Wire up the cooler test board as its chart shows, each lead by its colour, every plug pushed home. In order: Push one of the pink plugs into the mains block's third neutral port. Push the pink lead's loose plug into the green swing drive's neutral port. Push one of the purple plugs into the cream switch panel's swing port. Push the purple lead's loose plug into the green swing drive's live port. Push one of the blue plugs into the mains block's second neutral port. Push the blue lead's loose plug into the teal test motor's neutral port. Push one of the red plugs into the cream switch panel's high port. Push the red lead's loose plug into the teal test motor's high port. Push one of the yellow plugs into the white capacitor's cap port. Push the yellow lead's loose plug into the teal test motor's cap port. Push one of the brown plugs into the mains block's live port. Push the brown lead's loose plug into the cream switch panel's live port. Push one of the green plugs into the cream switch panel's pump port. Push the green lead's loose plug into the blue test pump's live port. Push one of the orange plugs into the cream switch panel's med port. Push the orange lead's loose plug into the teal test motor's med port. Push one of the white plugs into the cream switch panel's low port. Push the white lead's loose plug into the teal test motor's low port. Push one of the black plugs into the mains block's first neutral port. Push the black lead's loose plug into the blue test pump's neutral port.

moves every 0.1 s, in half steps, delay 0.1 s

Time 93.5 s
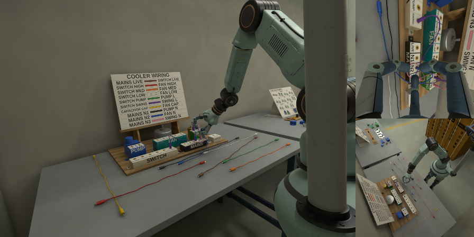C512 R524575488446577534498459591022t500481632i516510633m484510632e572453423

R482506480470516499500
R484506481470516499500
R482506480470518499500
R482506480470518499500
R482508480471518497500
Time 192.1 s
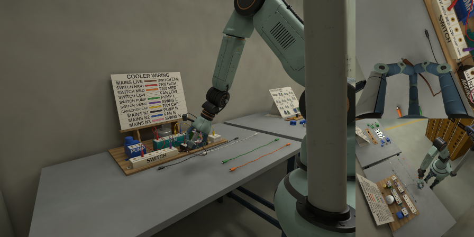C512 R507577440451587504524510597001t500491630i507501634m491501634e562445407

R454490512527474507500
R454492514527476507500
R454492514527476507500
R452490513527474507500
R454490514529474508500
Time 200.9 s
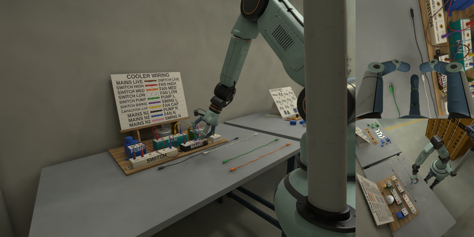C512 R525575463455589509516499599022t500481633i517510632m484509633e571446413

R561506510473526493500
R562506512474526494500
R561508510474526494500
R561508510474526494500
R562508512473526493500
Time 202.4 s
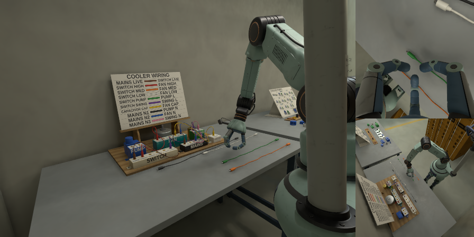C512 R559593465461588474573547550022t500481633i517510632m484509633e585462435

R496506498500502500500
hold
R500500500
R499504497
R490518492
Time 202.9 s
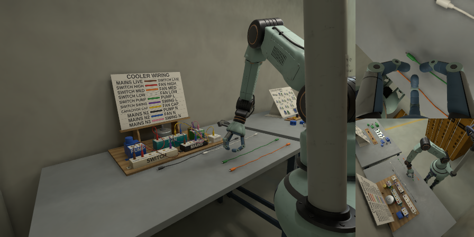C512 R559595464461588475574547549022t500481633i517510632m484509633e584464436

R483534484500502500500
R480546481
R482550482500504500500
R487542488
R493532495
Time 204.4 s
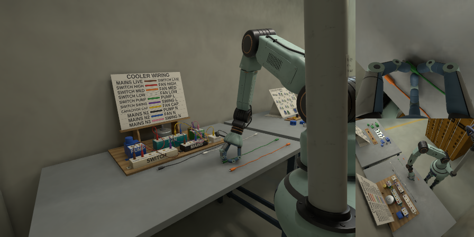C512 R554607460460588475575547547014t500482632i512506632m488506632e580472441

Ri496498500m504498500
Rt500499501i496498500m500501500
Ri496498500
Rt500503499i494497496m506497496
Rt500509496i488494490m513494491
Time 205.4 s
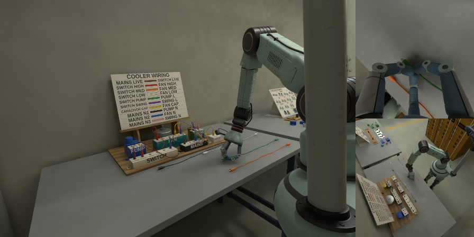C512 R555604460461589476574546549002t500490627i508501631m492502631e581470440

R507444505523478503500t500506498i482493486m518493486
R502446505527474502500t500507497i481493485
R498448506527474502500m519492485
R491450505527476502500
R483454506527476502500t500508496i480492483
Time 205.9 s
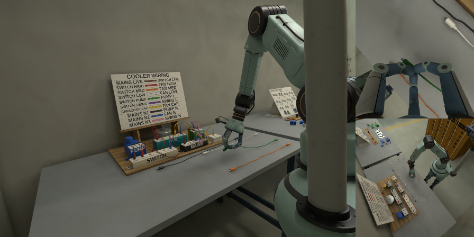C512 R555587462463592491558531575001t500491629i508501633m492501633e581453426

R474458507525474502500m520492484
R464466509527474502500m520492483
R458474509527476502500t500508495i479492482
R454480507527476502500t500509495
R451484508527476502500
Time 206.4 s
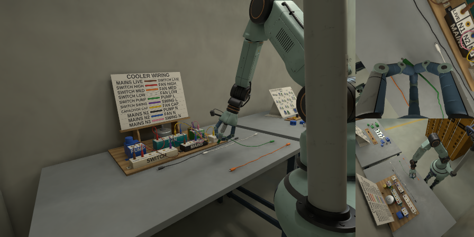C512 R545578465462592506537509592001t500491629i508501634m492502634e578446417

R449488508527474502500
R448488507529474503500m521491482
R449490508529476503500i478491481
R449492508529476503500
R449492508529474503500t500509494
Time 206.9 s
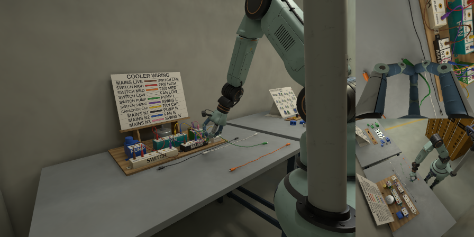C512 R531575467458588520514484598000t500492630i508501634m492502634e572445413

R451490510529474503500
R451490510529476503500
R451490508529476503500
R451490508529476503500
R451490510529474503500
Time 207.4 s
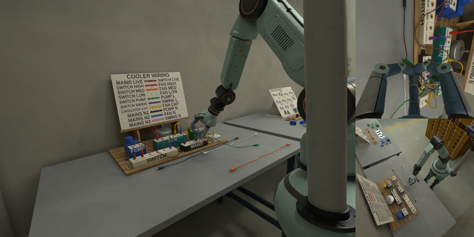C512 R517573470450581531492459591000t500492630i508501634m492502634e567446412

R451490510529474503500
R451492508529476503500
R449492508529476503500
R451490508527474502500
R451492508527474502500
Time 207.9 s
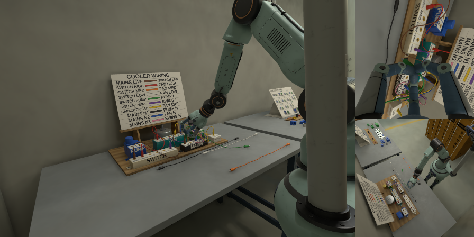C512 R504571472441571538474439575000t500492630i508501634m492502634e563449413

R451494510529476503500
R452496511529476503500
R451496510530474501500
R452500513528474500500
R453502515527476502500
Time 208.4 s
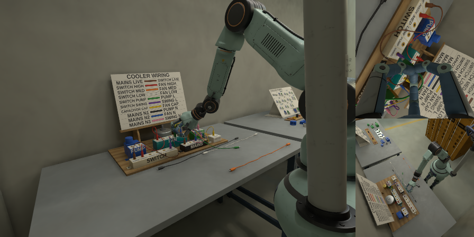C512 R490569475431560539459422548000t500492630i508501634m492502634e558454417

R449508518529476503500
R446518521526476504500
R453542520516484502500
R465562518508492501500
R481560510
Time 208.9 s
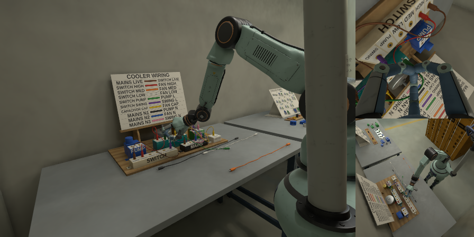C512 R476578481422551536454414521000t500492630i508501634m492502634e549469426

R494546504
R500526500
hold
hold
hold
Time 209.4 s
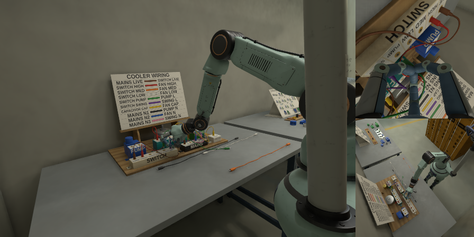C512 R475584481422550536454414521000t500492630i508501634m492502634e547474428

hold
hold
R503502499
R503506499
R501510498497500501500
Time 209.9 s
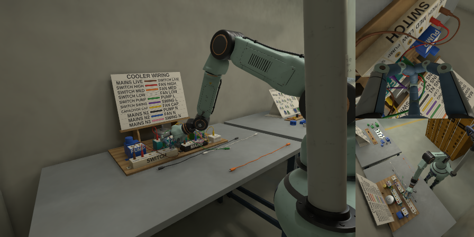C512 R475585481422551536454414521000t500492630i508501634m492502634e547474428

R501512498
R500510500
R500510500
R500512500
R500514500
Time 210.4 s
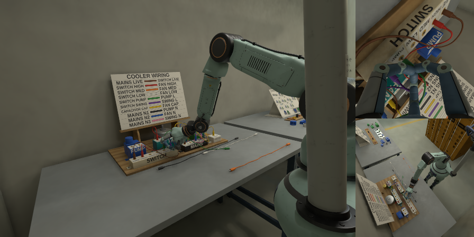C512 R475588481421550536455414522000t500492630i508501634m492502634e546477429

R500516500499500497500
R502518501498500495500m521490481
R502520501498500495500
R501524498
R501524498t500508494
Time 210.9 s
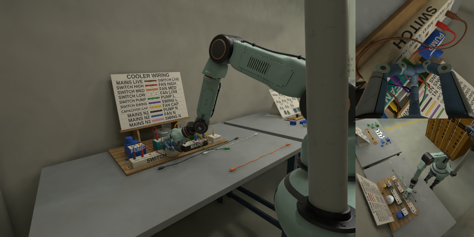C512 R475590481422552535453415522000t500493630i508503635m492503634e545478430

R500520500i478489480
hold
Rt500508494m522488481
R500512500i477488480
R500508500
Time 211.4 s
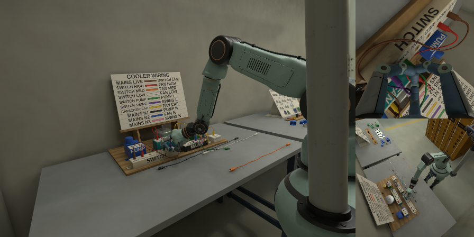C512 R475590481422552535453415522000t500494630i508504635m492504634e545478430

R500504500
R500500500
R500500500m522488480
Rt500509493
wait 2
Rt500508494i479491482m520490482
Rt500500498i490497490m509496490
R500500500t500491501i504504496m496504496
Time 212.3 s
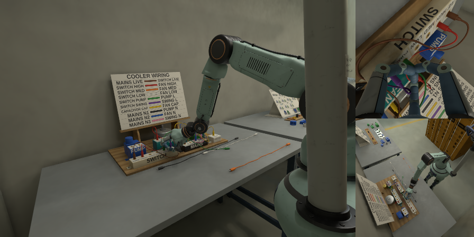C512 R475590481423553535452415523000t500493631i508502635m492503635e545478430

Rt500488502i508507498m491507498
Rt500489504i509508499m490508500
R503504499t500490503m493505501
Rt500491503i503502500m498501500
Rt500491503
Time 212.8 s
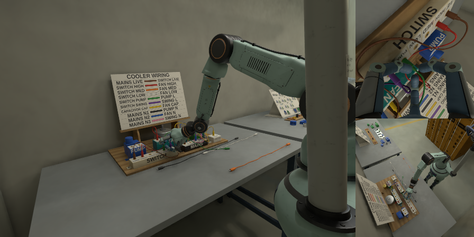C512 R475589481423553535452415523019t500485631i516509632m483510633e546477429

R506500496t500490503
R514490493t500490504
R529474488
R542456482t500496502
R552444478498496495500t500503499
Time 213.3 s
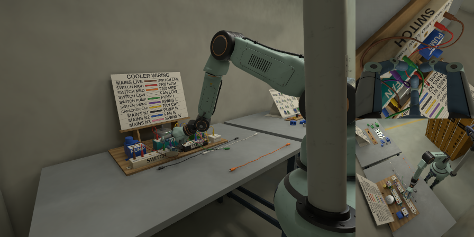C512 R480585479423553535452415523027t500475634i517510632m483510632e550470427

R557442476494490487500t500506498
R558450480493484480500
R553468491490480477500t500503499
R550486503489480474500
R549496511490480472500
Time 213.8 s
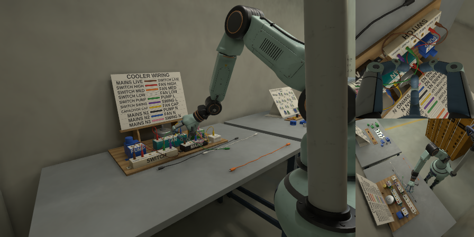C512 R493573474427564524440423521023t500480633i517510632m483510632e560457422

R547500512490482470500
R546504514492484471500
R545506516492486471500
R543508515491486468500
R545510516492484467500
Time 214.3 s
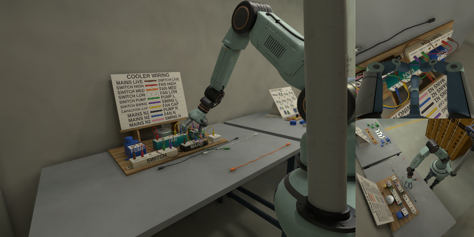C512 R506573477443582508420443516023t500481632i517510632m483510632e565454422

R547510517495486464500
R547510517495486464500
R543508515495488464500
R543510517496488462500
R544510518499488461500
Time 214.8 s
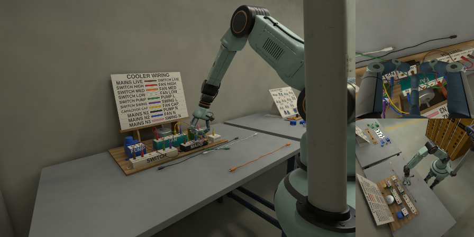C512 R519576481471596497404471506023t500481632i517510632m483510632e564457424

R543510517501490461500
R543510515501490461500
R542510515503490460500
R542510515505492461500
R542510515505492461500
